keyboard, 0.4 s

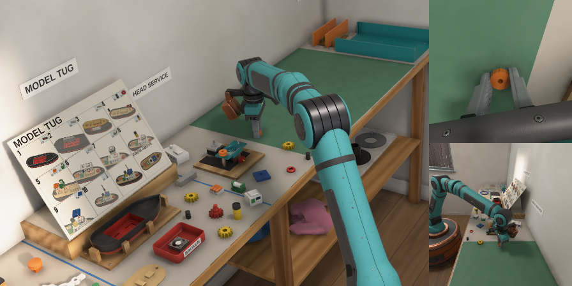R 20 1038 1884, 0 100 0, -25 0 -97, 25. Camera 1051, -6 49 87, 99 12 0

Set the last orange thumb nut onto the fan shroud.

> r26 q10 x5
